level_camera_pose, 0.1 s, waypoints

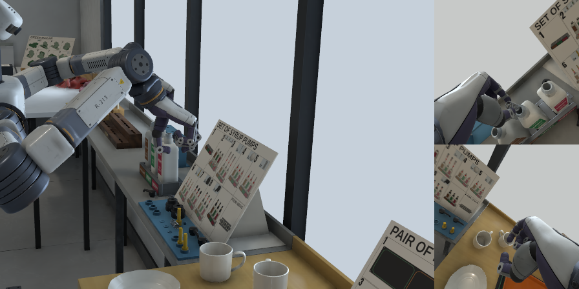R -77 346 1234, 0 100 1, 93 0 37, 12, tips 17 28 106, 17 66 108, 6 43 74, -10 40 66, -22 39 59. L -171 405 1972, 1 100 -1, -98 1 -19, 4, tips 15 -32 124, 16 -58 126, 7 -45 63, -11 -43 56, -22 -42 51. Base. Camera 659, 1 25 97, 100 -4 0
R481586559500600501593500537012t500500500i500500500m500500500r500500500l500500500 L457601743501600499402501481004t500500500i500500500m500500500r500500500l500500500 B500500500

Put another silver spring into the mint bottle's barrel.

R481586558t500499500i500500499 L457602743499600500402499481000t502487496i502513495l501501501
